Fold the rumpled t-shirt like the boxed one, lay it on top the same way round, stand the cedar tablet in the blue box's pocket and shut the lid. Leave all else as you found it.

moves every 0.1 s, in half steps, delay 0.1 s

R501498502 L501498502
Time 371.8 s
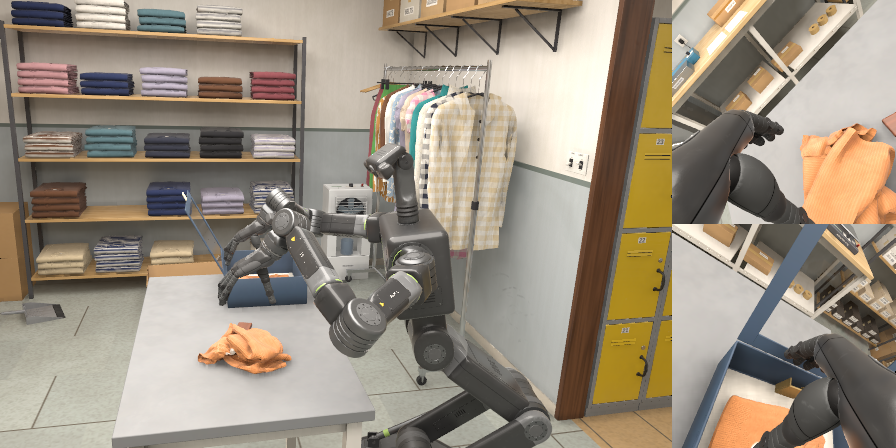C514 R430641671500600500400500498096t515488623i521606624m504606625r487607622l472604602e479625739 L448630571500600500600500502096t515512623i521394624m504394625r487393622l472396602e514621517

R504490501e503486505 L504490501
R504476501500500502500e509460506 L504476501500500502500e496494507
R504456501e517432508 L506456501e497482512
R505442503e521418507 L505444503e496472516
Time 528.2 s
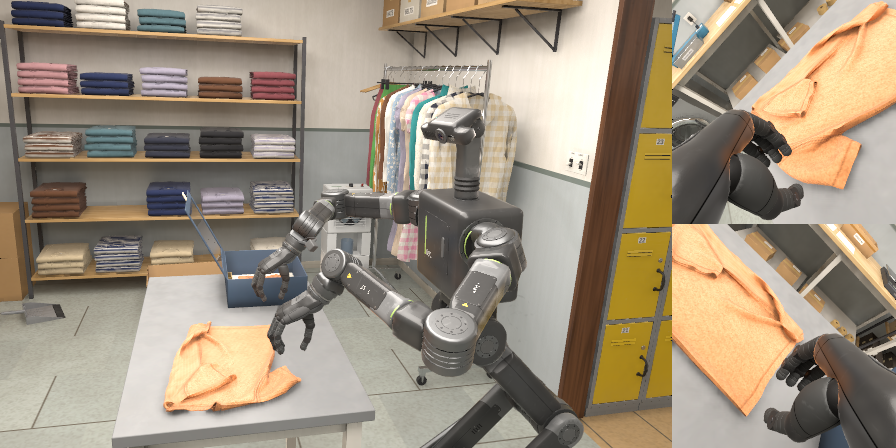C514 R458648620499600500406500467034t515522625i521571625m504571625r488571622l472573609e500598705 L479645541500600500600500505034t515478624i521429625m504429626r487428621l472426609e554611482

R528510505 L536512521500502500500
R517506504 L523508514
hold
hold
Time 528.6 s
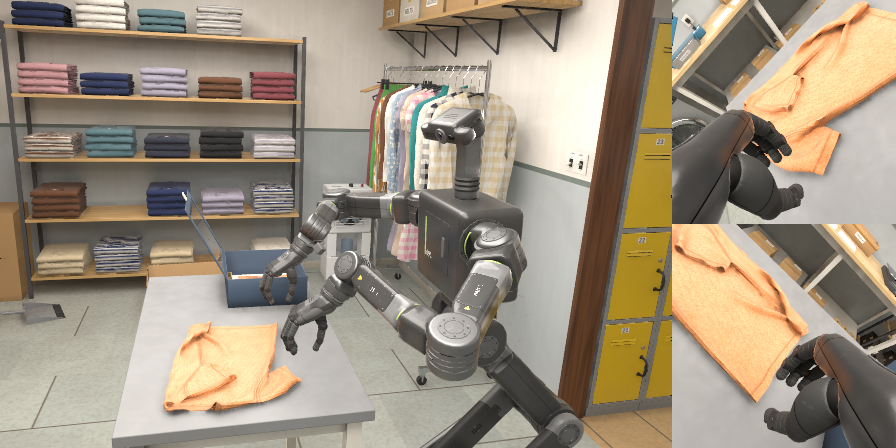C514 R462650621499600500406500466034t515522625i521571625m504571625r488571622l472573609e501599707 L485647545499600500600501504034t515478624i521429625m504429626r487428621l472426609e556612482

hold
hold
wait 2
R500498500 L500498500
hold
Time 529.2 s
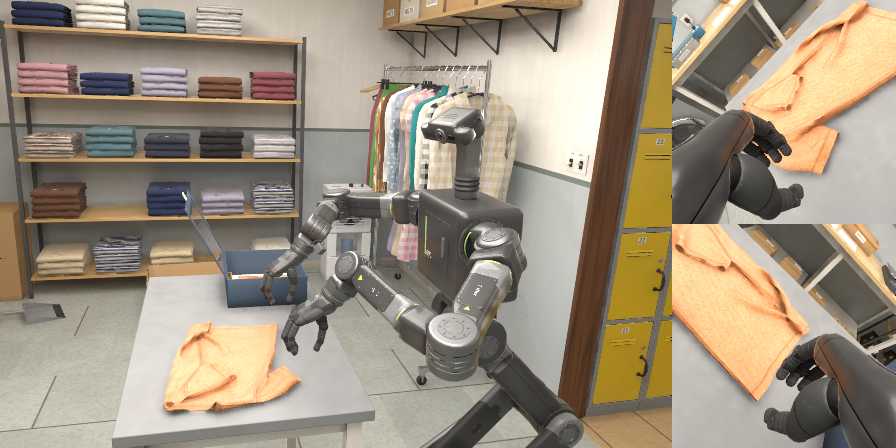C514 R462650621500600500406500466034t515522625i521571625m504571625r488571622l472573609e501599707 L485647545500600500600500504034t515478624i521429625m504429626r487428621l472426609e556612482

hold
hold
R499506498500504500500 L498506501
R495512497500508500500 L491514504
R491520494500510500500 L486522507500498500500
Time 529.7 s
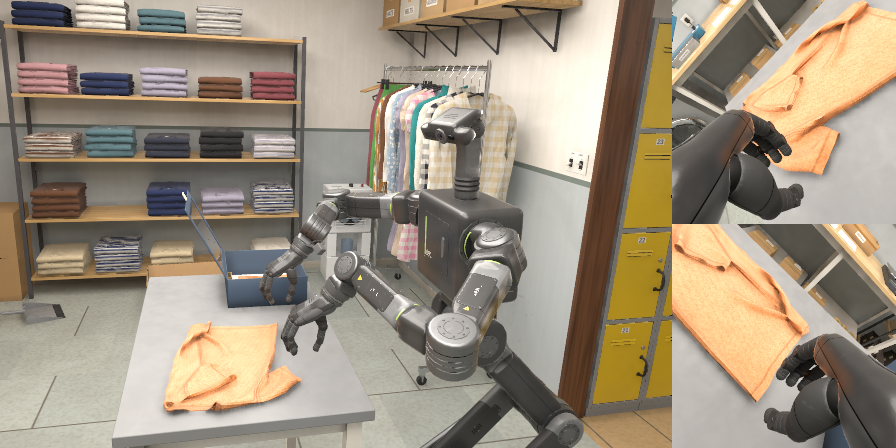C514 R462650621500600500406500467034t515522625i521571625m504571625r488571622l472573609e501599707 L485648545499600500600501504034t515478624i521429625m504429626r487428621l472426609e555613482

R489522493500512500500 L484524508500496500500
R491524494500514500500 L486528507
R491526496500516500500 L488530507500496500500
R495528497500514500500 L490532506
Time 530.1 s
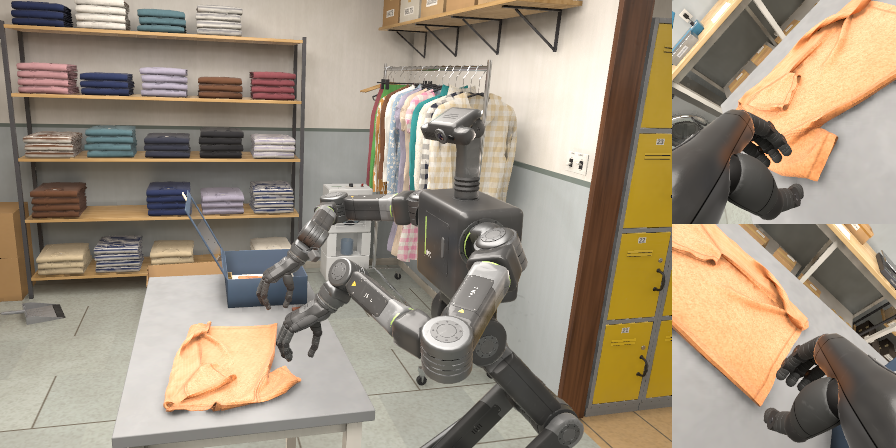C514 R460655619500600500403500475034t515522625i521571625m504571625r488571622l472573609e499602704 L481653546500600500600500506034t515478624i521429625m504429626r487428621l472426609e553615485

R495528497500514500500 L493532504500496500500
R499528498500512500500 L496532501
R500528500 L500532502
R502528500500504500500 L502532500
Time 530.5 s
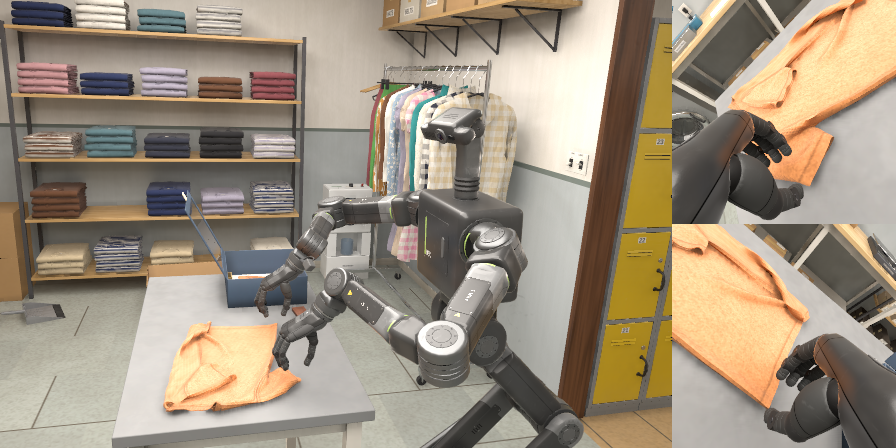C514 R459660619500600500401500484034t515522625i521571625m504571625r488571622l472573609e498605701 L480659547500600500600500508034t515478624i521429625m504429626r487428621l472426609e553619486

R502526500e500508498 L502530500e506508501
R502524500e500506498 L502528500e504506501
R500520500e500506498 L502524500
R502514499e500506498 L502514500
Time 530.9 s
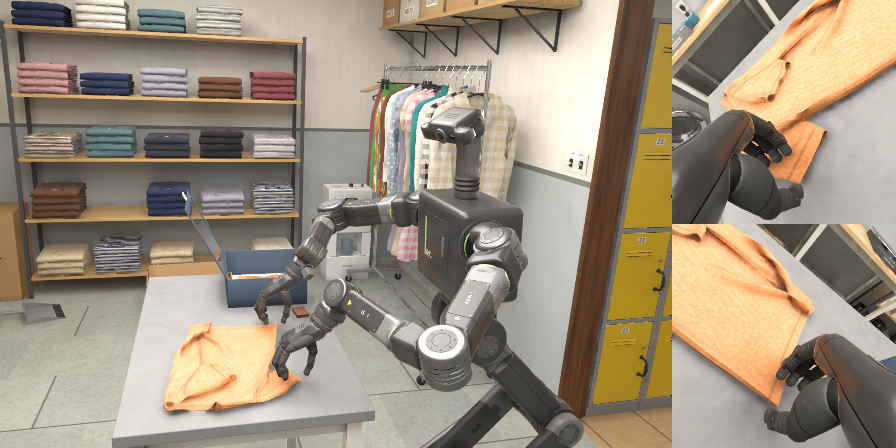C514 R459666619501600500401501486034t515522625i521571625m504571625r488571622l472573609e498607700 L480665547500600500600500508034t515478624i521429625m504429626r487428621l472426609e554621487

hold
R502498500
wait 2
R502500500 L502500500
R502502500 L502502500
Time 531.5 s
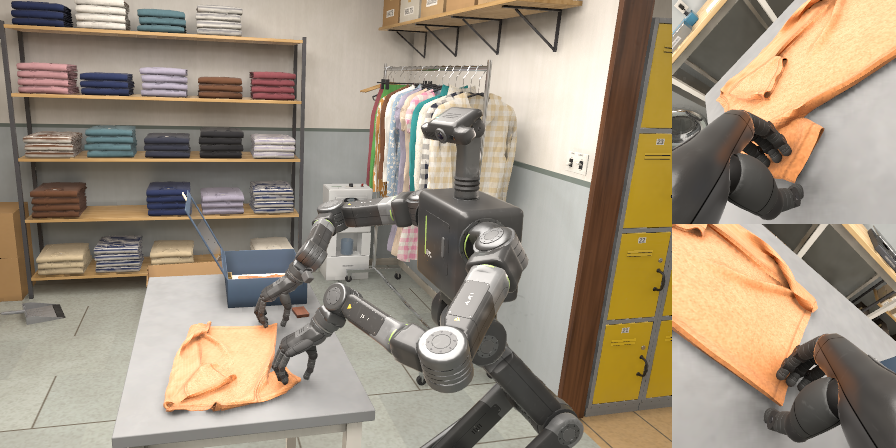C514 R458668619500600500401501485034t515522625i521571625m504571625r488571622l472573609e498608700 L480668547500600500600500508034t515478624i521429625m504429626r487428621l472426609e554621487

R502504500 L502504500
R502504500 L502504500
R502504500 L502506500
R502504500 L502506499
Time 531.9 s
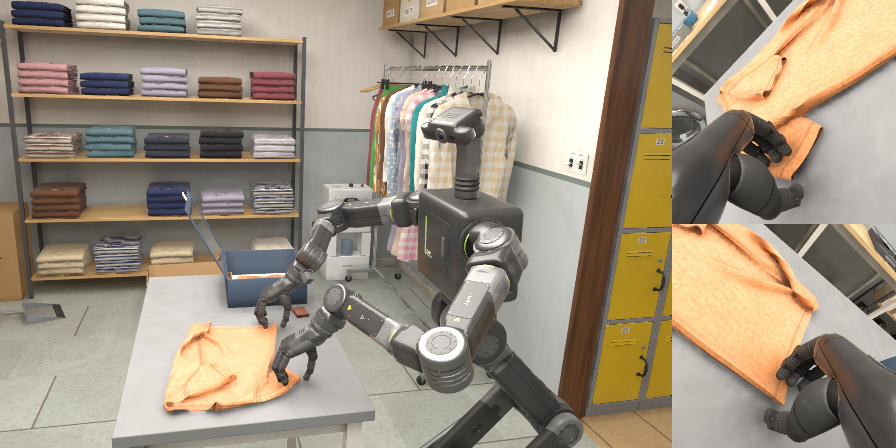C514 R458669619501600500401501485034t515522625i521571625m504571625r488571622l472573609e499608700 L480668547500600500600500508034t515478624i521429625m504429626r487428621l472426609e554622487

R502504500 L502506499
R502504500
L502504500i501500500
Rm499500501
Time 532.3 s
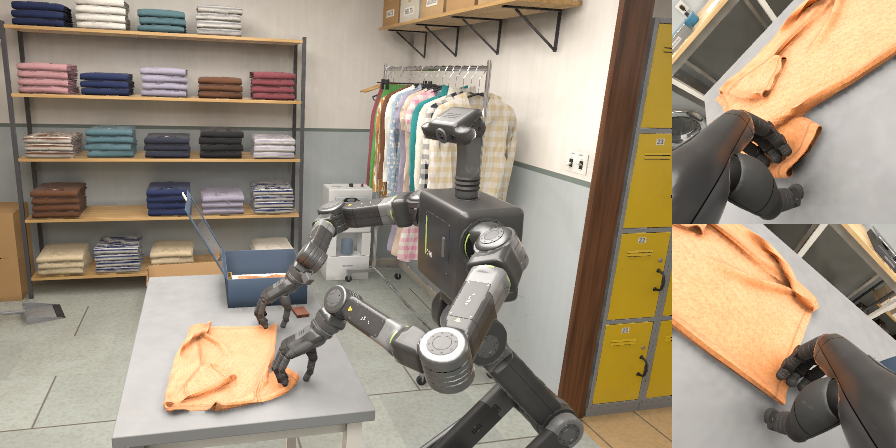C514 R458669619500600500401500485034t515522625i521571625m504571625r488571622l472573609e499609700 L480669547499600500600501508034t515478624i521429625m504430625r487428621l472426609e554622487

hold
Ri501500501
hold
Rt500504499i500499500m500497500r500497500l500497500 Lt500498500i500502500m500502500r500503500l500504500
Rt500507500i500494500m500495500r500495500l500495500 Lt500496500i500504500m500504500r500505500l500506500
Rm500495500r500495500l500495500 Lt500496500r500505500
Rm500495500r500495500l500495500 Lt500496500i500504500m500504500r500505500l501505500
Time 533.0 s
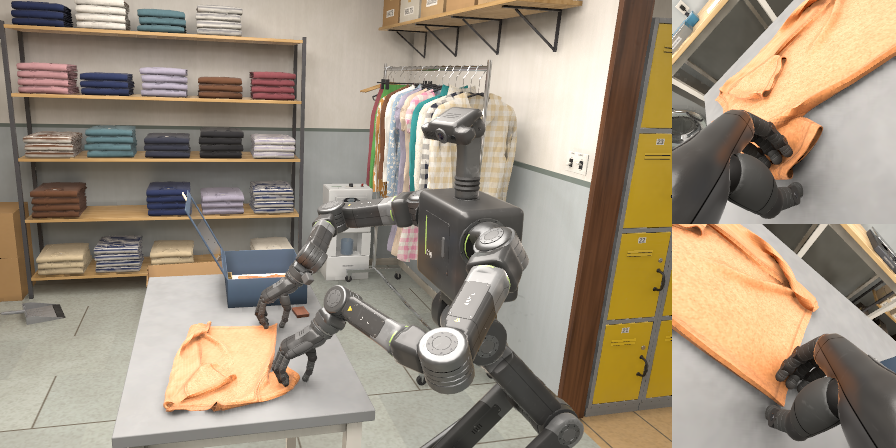C514 R458669619500600500401500486026t515527625i521568625m504567625r488568622l472569609e499609700 L479669547499600500600501508028t515475624i521432625m504432625r487432621l472431609e554622487

Rt500505500i500494500m500495500r500495500l500495500 Lt500496500i500504500m500504501r500505500l501505500
Rt499505500m500495500r500495500l500495500 Li500504500r500505500l500505500
Rt499505500i500495500m500495500r500495500l500496500 Lt500496500i500504500m500504501r500505500l500504500
Rt500505500i500494500m500495500r500495500l500496500 Lt499496500i500504500m500504500r500505500l500504500
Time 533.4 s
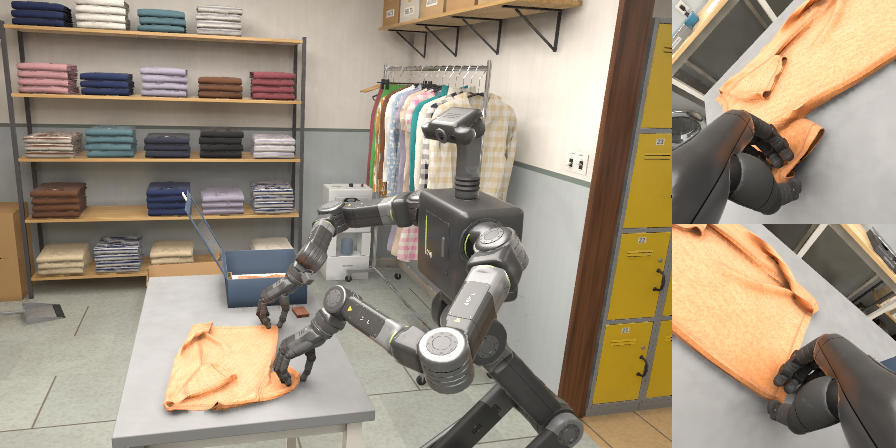C514 R458669619500600500401500485014t515532625i521561626m504561625r488562622l472563609e499609700 L479669547499600500600501508019t516471624i521436625m504437625r487438622l472437609e554622487

Rt500506500m500495500r500495500l500496500 Lt499496500i500504500m500504500r500505500l500504500
Rt500506500i500494500m500495500r500495500l500496500 Lt500496500i500504500m500504500r500505500l500504500
Rt500506500i500494500m500495500r500495500l500496500 Lt500496500i500504500m500504501r500505500l500504500
Rt500507500i500494500m500495500r500495500l501495500 Lt500496500i500504500m500503501r500505500l500504500
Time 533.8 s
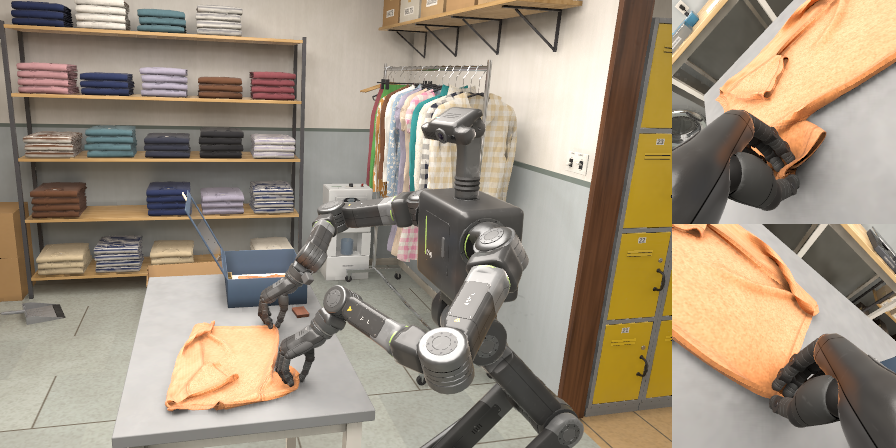C514 R458669619500600500401500486002t515538625i521555626m504555625r488556622l472558609e499609700 L479669547499600500600501508009t515466624i521442625m504443624r487444622l472441609e554622487

R504506501t500508499i500493499m500494500r500495500l501495500 Lt500496500i500504500m500504501r500505500l500504500
Rt500509499i500493498m500494500r500495500l500495500 Lt500495500i500504500m500504500r500505500l500505500
Rt501512496i500492497m501497498r500495500l500494500 Lt500495500i500504500m500504500r500505500l500505500
Rt503532487i498482492m501491495 Lt500494500i500505500m500505500l500505500
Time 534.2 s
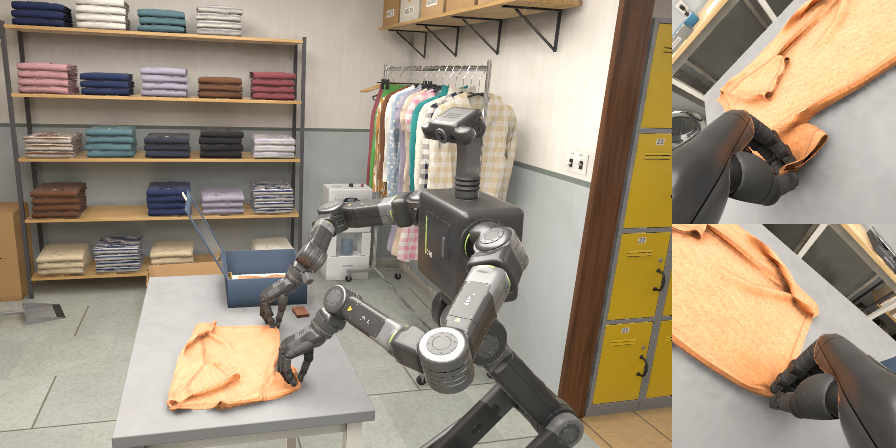C514 R458669619500600500401500485000t515539626i521552626m503551627r488549622l472552609e499609700 L479669547499600500600501508002t515463625i521446625m504447625r487450622l472447609e554622487

Rt506548475i496474487m502487493 Lt500492499i500506499
Rt507552470i496471485m501485492 Lt500496499i500506499m500499500
Lt501486496i499506498m500503499
Lt504469486i498515493m501508496
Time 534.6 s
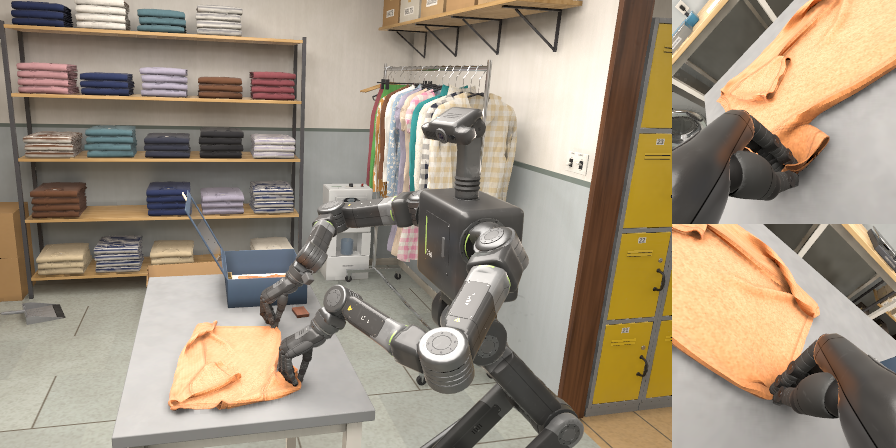C514 R459669619500600500401500485000t514545625i522550625m503551626r488547622l472549609e499609699 L479669547499600500600501508000t514463626i522449626m504448625r487453622l472451609e554622487

Rm501484491 Lt506455475i497522488m501513494
Rt508547471 Lt507453471i496525487m501513493
Li495524487
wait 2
Li496525487
Lm501514493
hold
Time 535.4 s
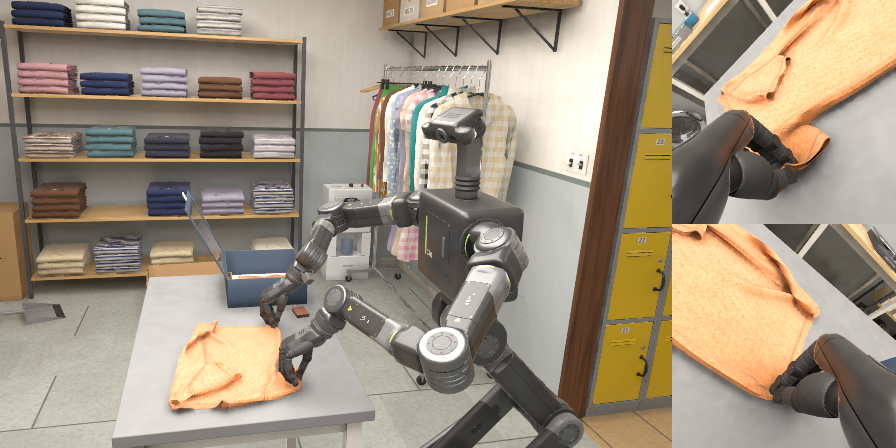C514 R459669619500600500401500485000t514544625i522550625m504552626r488547622l472549609e498609699 L480669547500600500600500508000t514460625i522449626m504449625r487453622l472451609e554622487

Lt507455472
Lt508454472i496526486
hold
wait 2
R498498501 L495488497
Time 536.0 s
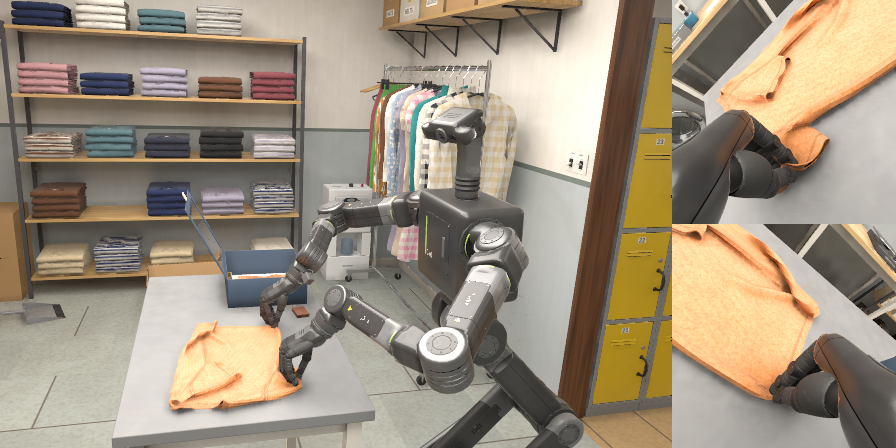C514 R459669619500600500401500485000t514544625i522550625m504552626r488547622l472549609e498609699 L480669547500600500600500508000t514459625i522448626m502450625r487453622l472451609e554622487

R494490501 L486470497
R489484501 L478460497
R490480500 L476460498
R490480500 L476462498
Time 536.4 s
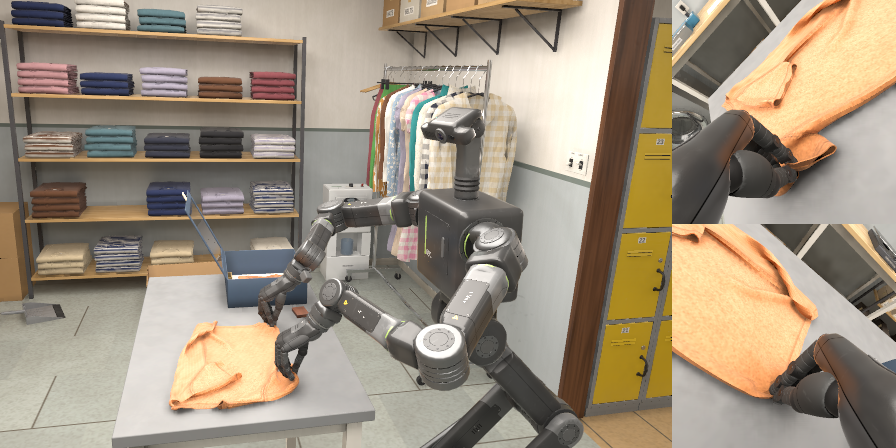C514 R457667619501600501401501485000t513545625i522549625m504552626r488547622l472549609e498608699 L477664547500600500600500508000t515458625i522448626m502450625r487453622l472451609e553620488

R490480500 L476462498
R489480501 L474462498500498500500
R488480499 L472464497
R488482499 L470466497
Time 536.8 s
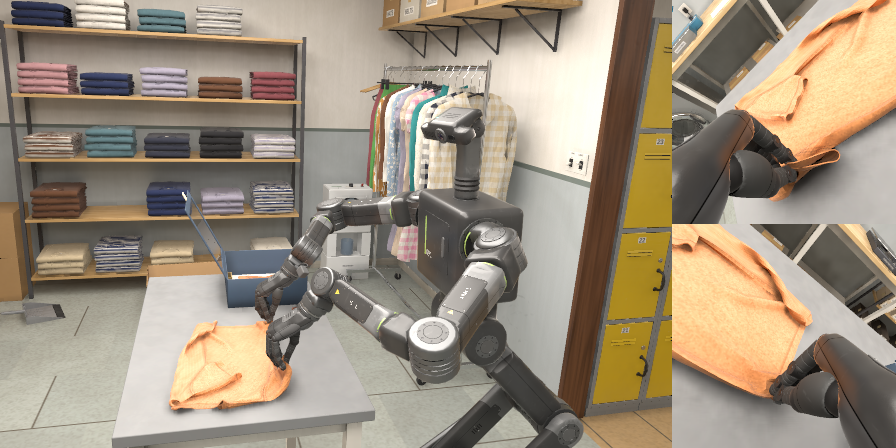C514 R455664619501600500401501485000t513545625i522549625m504552626r488547622l472549609e498606699 L471657546500600500600500509000t515458625i522448626m501450625r487453622l472451609e549618489

R488484499 L469468499
R486484499 L468468496
R486484499 L468470496
R486484499 L468472496
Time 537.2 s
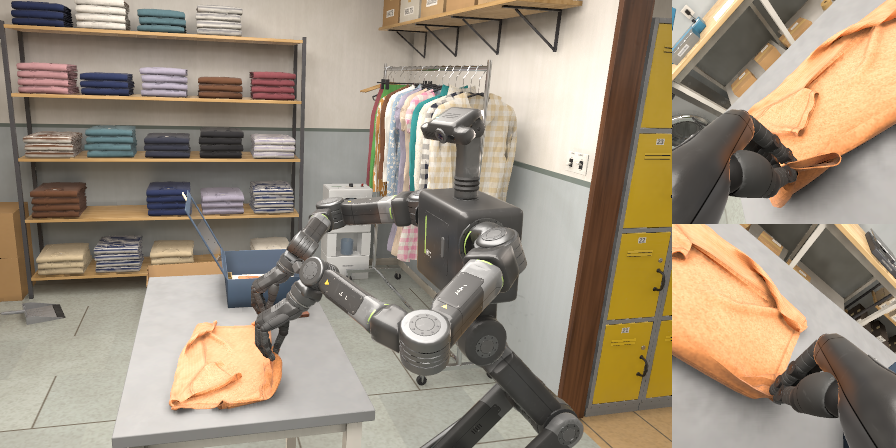C514 R452661618501600500401501485000t513545625i522549625m504552626r488547622l472549609e497605699 L465651546500600500600500509000t515458625i522448626m501450625r487453622l472451609e544615491

R486486499 L467476498
R484488498 L466478498
R484490498 L466482498e478484513
R486492499 L464486495
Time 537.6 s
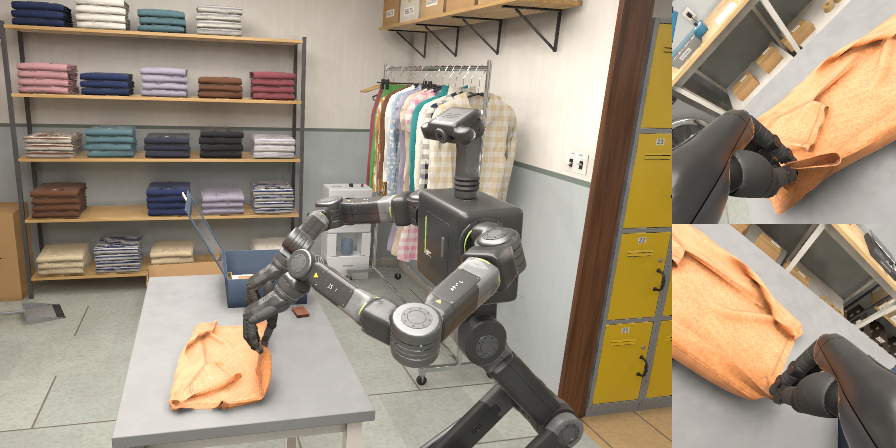C514 R449659618501600500401501486000t513545625i522549625m504552626r488547622l472549609e496604698 L458647545501600500600499509000t515458625i522448626m501450625r487453622l472451609e540613494

R486494499500502502500 L464488495
R486496499 L466494496
R484496498 L466496498
R484498500 L466502498
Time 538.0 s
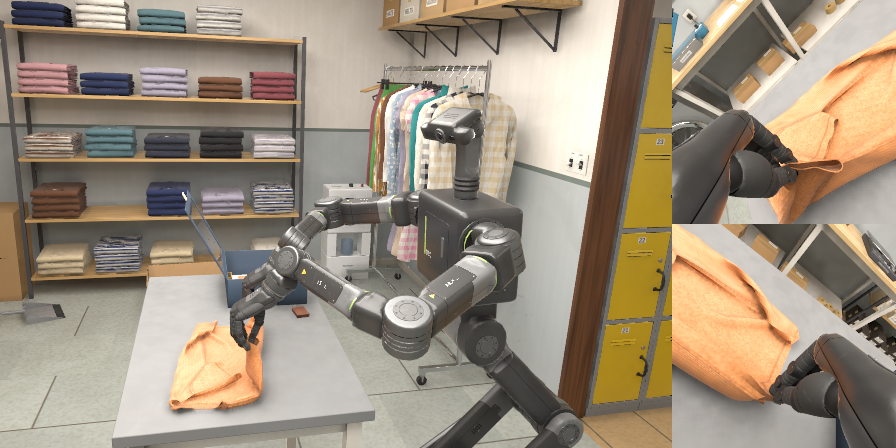C514 R445658618500600500401500486000t513545625i522549625m504552626r488547622l472549609e496604697 L451646544501600500600499509000t515458625i522448626m501450625r487453622l472451609e536610496

R484500498 L464506497
R486504499 L466510496
R486506499 L466514496
R486506499e496496493 L468516496t507455472
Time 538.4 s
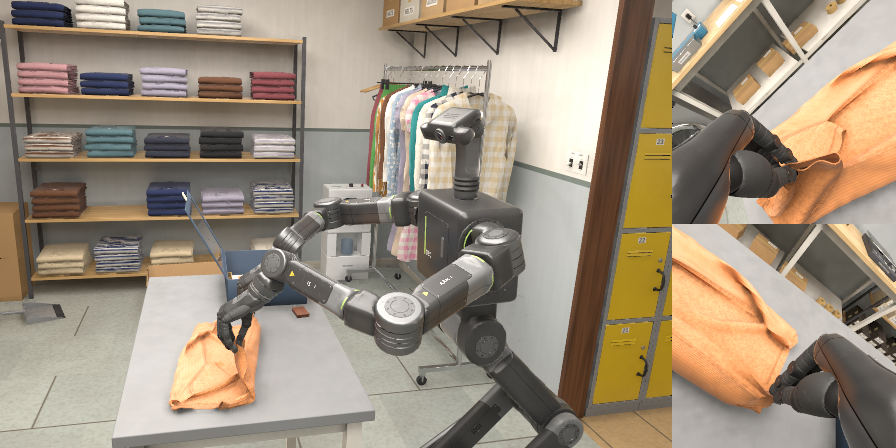C514 R442659617500600500401500486000t513545625i522549625m504552626r488547622l472549609e495604695 L444647544501600500600499509000t515458625i522448626m501450625r487453622l472451609e533610500

R486506499 L468518496
R486508499 L470522497
R488510499 L470524497
R488512499 L470526497
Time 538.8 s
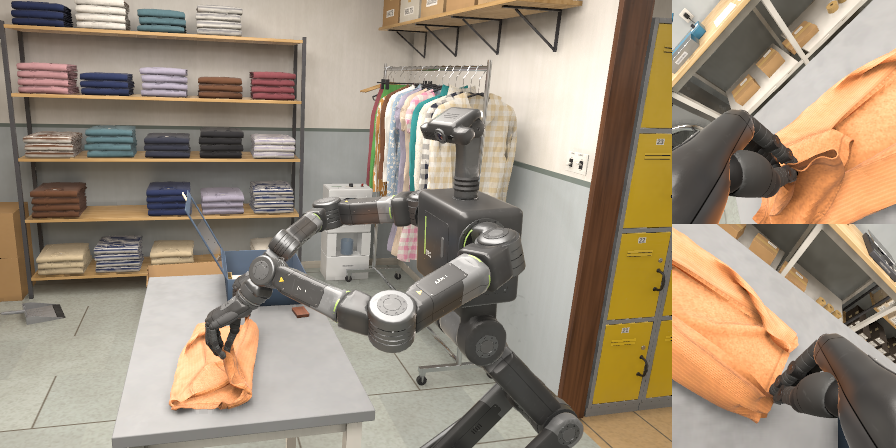C514 R439661617500600500401500486000t513545625i522549625m504552626r488547622l472549609e494604694 L437651543501600500600499509000t515458625i522448626m501450625r487453622l472451609e530611505

R488510499 L472526497500498502500
R488512499 L474526498
R490510498 L476526498
R490512498 L476528496
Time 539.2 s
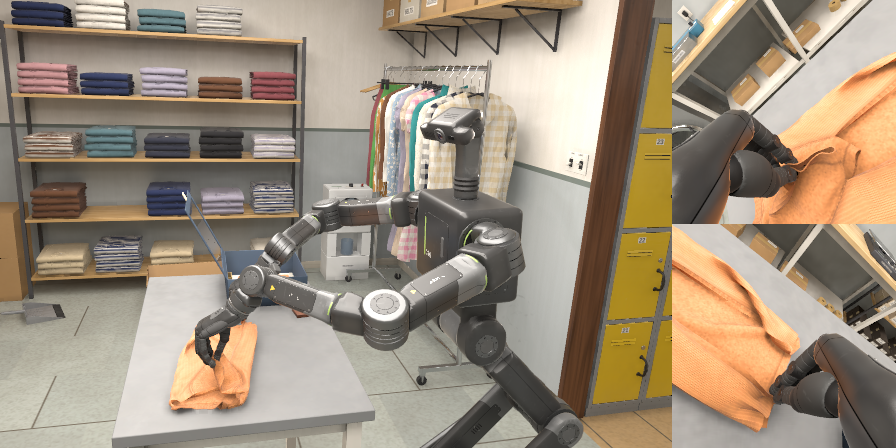C514 R436663617500600500401500486000t513545625i522549625m504552626r488547622l472549609e494605693 L431657543500600500600500510000t515458625i522448626m501450625r487453622l472451609e527613509

R492512498 L476530498
R492516500 L478532497
R494514501 L482534498
R496510501 L490524498
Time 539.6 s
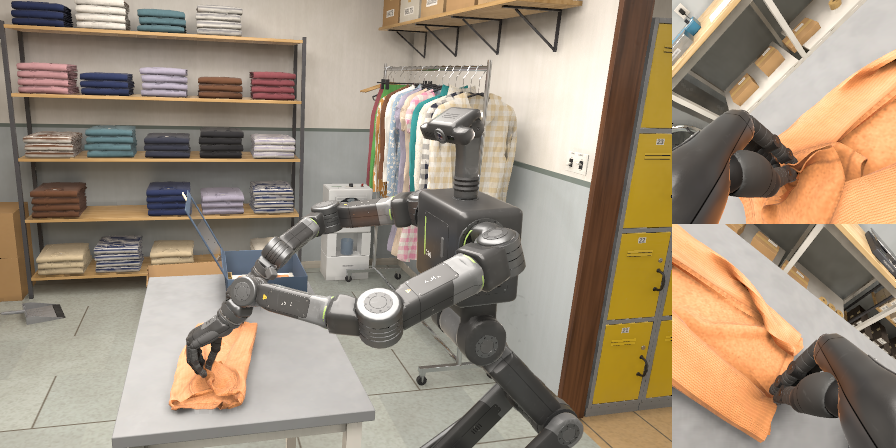C514 R434666617500600500401500486000t513545625i522549625m504552626r488547622l472549609e494606691 L427663542500600500600500510000t515458625i522448626m501450625r487453622l472451609e525614515

hold
hold
hold
R502498499
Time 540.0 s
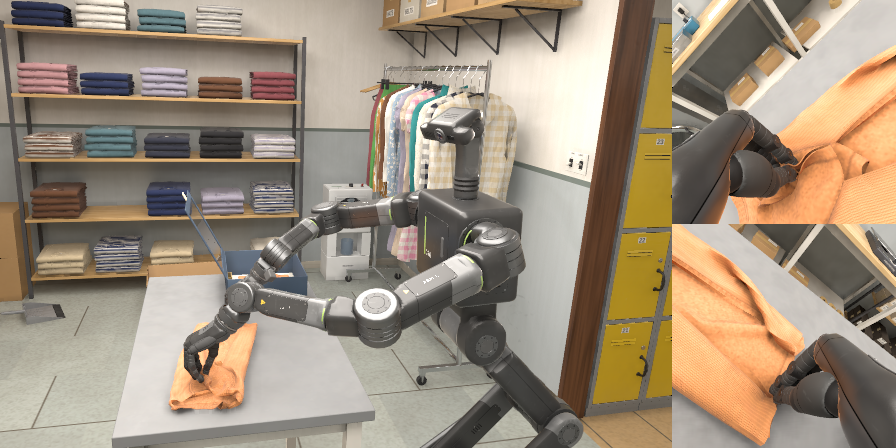C514 R434667617500600500401500486000t513545625i522549625m504552626r488547622l472549609e494607691 L426666542500600500600500510000t515458625i522448626m501450625r487453622l472451609e524615517

hold
R503498497
hold
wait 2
R498498500t509546472i496474486l500501500 L500496500i496527486
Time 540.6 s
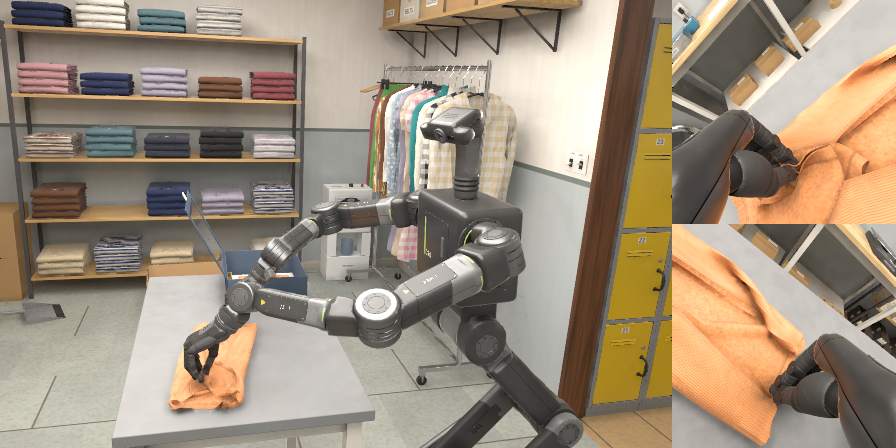C514 R434667617500600500401500486000t513545625i522549625m504552626r488547622l472549609e494607691 L426666542500600500600500510000t515458625i522448626m501450625r487453622l472451609e524615517

R496496499t506532483i498487494m501492495r499506501l498506501 L498494500t505469483i497517492m503506495r500494501l499494501
R497494497t503503496i500506500m500508498r499514501l498515502 L496494499t502497496i499497498m502491499r499485501l498486501
R497494497t502482500i499516500m500519500r499522500l500521501 L496494499t500518500i498483500m502485500r500478500l500479501
R497494497t501473500i498519500m500515499r500517500 L497494497t499523500i497480499m501482500r501484499l501485500
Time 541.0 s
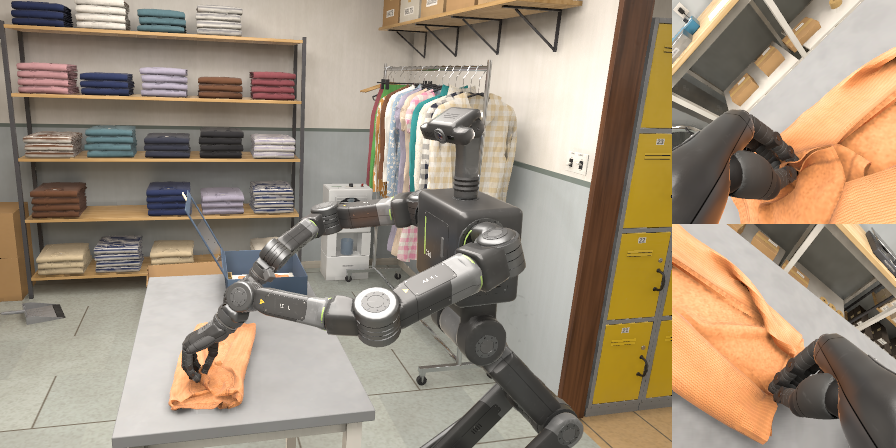C514 R433667616500600500401500486000t513546623i523553626m504557625r487556623l470559611e493607690 L425665542500600500599500510000t515457623i523445626m503444625r487443623l471442610e524615517

R496494499t502472500i497521498m500514500r501509499l501508499 L497492497t500523501i498483499m501484500r501491499l501491499
R496494499t500488500i499511500m500505500r501506499l501506499 L497492497t500509500i499493499m500492500r500495500l501494499
R496494499t500498500i500503500 L496492499i500499500
Lt500499500
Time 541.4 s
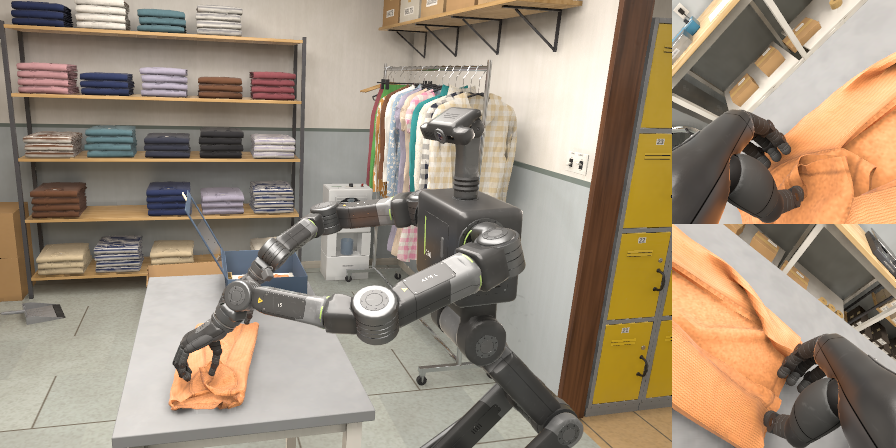C514 R432666616500600500401500486039t515519624i521574625m504573625r487571622l472573610e493607690 L424664542500600500600500510038t515480624i521427625m504427625r487429622l472427609e523614518

Rt500502500 Lm500501500
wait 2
R502486500 L502488499
R502474500 L502476499
R502462499 L502466499e495480495
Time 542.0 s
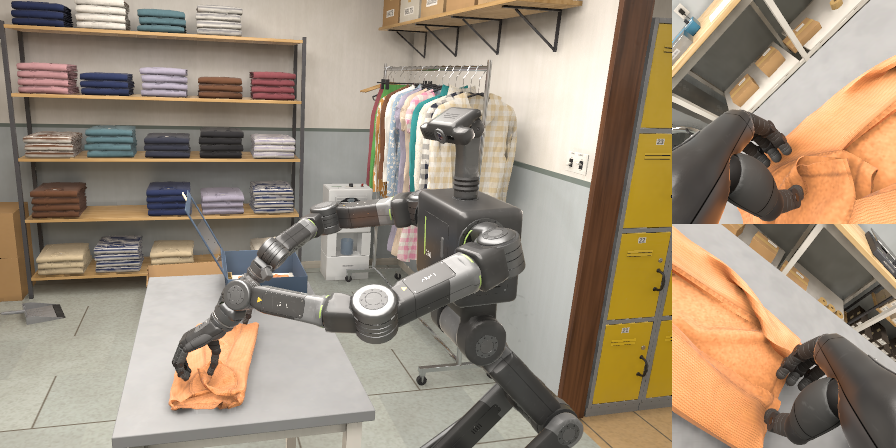C514 R431666616500600500401500486036t515521624i521572625m504572626r487573621l472575609e493607690 L423664542500600500600500510036t515479624i521428625m504428625r487428622l472426609e523614518

R504462499 L504464499
R502460499 L504462499
R502460500 L502458499
R502458500e496476501 L502458499
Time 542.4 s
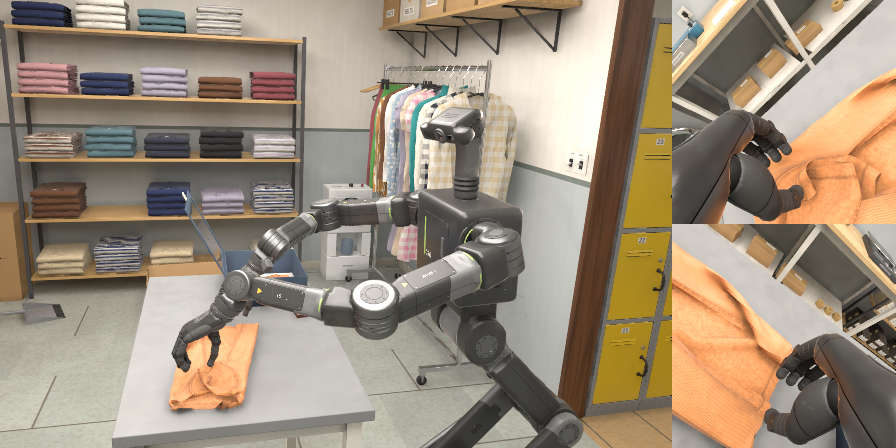C514 R432659616500600500401500486036t515521624i521572625m504572626r487573621l472575609e493604690 L423657542500600500600500510036t515479624i521428625m504428625r487428622l472426609e522610517

R500458498500496500500 L504458499500504498500
R496456493500486500500 L517456498500512498500
R489454487500476500500 L532454494500518500500
R479452476500470500500 L556450489502524500500
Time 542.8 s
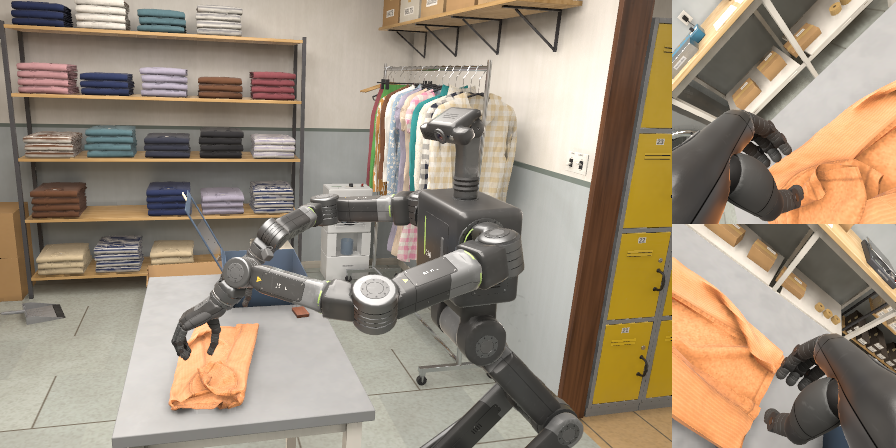C514 R431651616500600500401500483036t515521624i521572625m504572626r487573621l472575609e492600691 L424650542501600500600499507036t515479624i521428625m504428625r487428622l472426609e522607515

R471452466500466500500 L576448486502526500500
R464454454500466500500 L589450483500526500500e555492421
R461456449500466500500 L595454482500526500500
R464456446500466502500 L590456485500528498500
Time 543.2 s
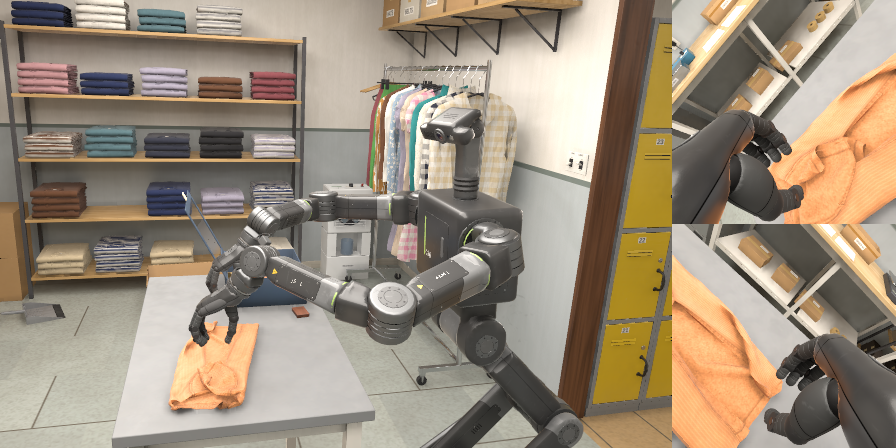C514 R426643610500600500407500463036t515521624i521572625m504572626r487573621l472575609e490596687 L437640539500600500600500491036t515479624i521428625m504428625r487428622l472426609e530606502

R472460448500466502500 L577460488502528499500
R482462448498466501500 L553464495500526498500
R490468448498466500500 L533470502500522498500
R496470448500468500500 L518474511500520498500
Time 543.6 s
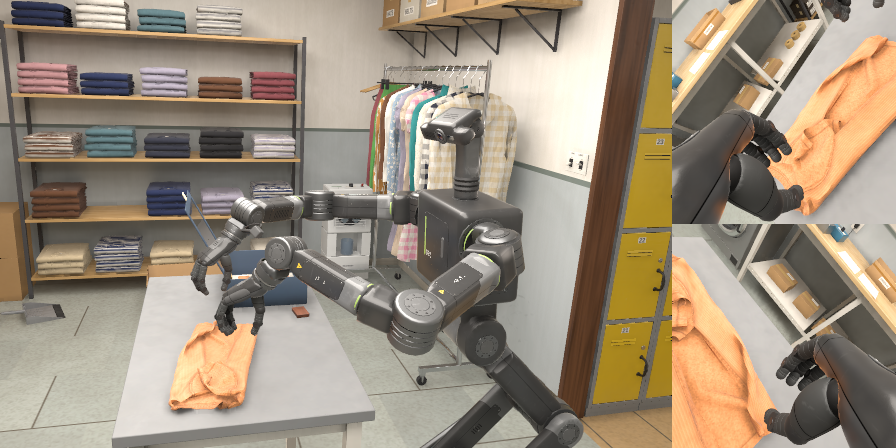C514 R420635600500600500418500443036t515521624i521572625m504572626r487573621l472575609e487594676 L451633537500600500596500474036t515479624i521428625m504428625r487428622l472426609e540605491

R500472449500468502500 L512476517500518500500
R503472447500470502500 L508476525500516500500
R503474447500470502500 L507478531500516500500
R503476447500472500500 L505482536500514500500
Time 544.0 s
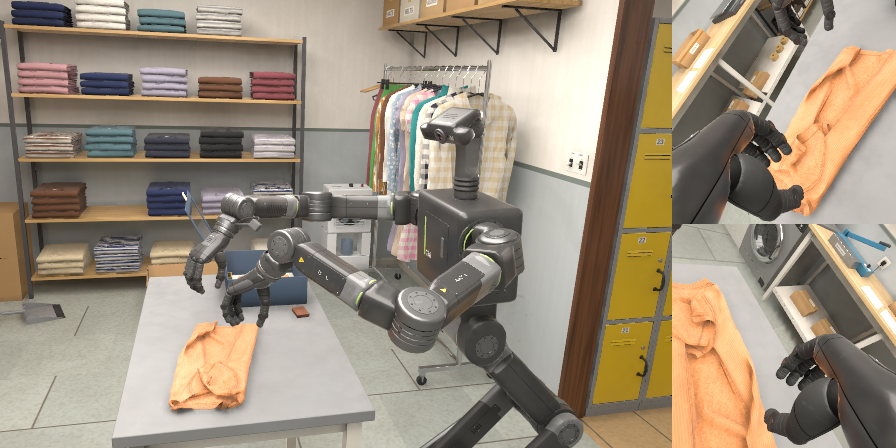C514 R419630589500600500432500427036t515521624i521572625m504572626r487573621l472575609e485592667 L454629539500600500592500462036t515479624i521428625m504428625r487428622l472426609e540603491

R501480447500472500500 L505484538500514500500
R502482449500474500500 L504486540500514500500
R502484449500476502500 L504488542502514500500
R503484453500478502500 L503492540500512500500
